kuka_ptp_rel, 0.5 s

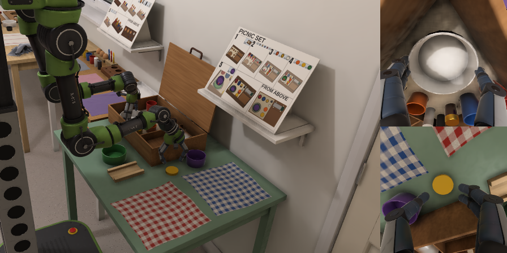R joints -6 -1 99 -18 -62 -151, 521 -210 71, 0 0 -100, -94 34 0, 56, tips 0 -36 145, 12 36 147, -12 36 147. L joints -3 4 91 -31 -69 -128, 540 254 58, -1 1 -100, 71 71 0, 125, tips 0 71 146, 12 -70 147, -12 -71 147. Torso joints 678. Base. Camera -219 -1369 1027, 50 71 -49, 84 -53 9

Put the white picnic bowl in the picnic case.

R: GRIP(56.1)
L: PTP_REL {A1 0.03, A2 0.07, A3 -0.40, A4 -0.05, A5 0.29, A6 0.15}
L: GRIP(126.1)
L: SET_thumb({thumb_x 0.0, thumb_y 21.1, thumb_z -5.9})
L: SET_index({index_x 0.0, index_y -17.8, index_z -5.4})
L: SET_middle({middle_x 0.0, middle_y -18.7, middle_z -5.7})
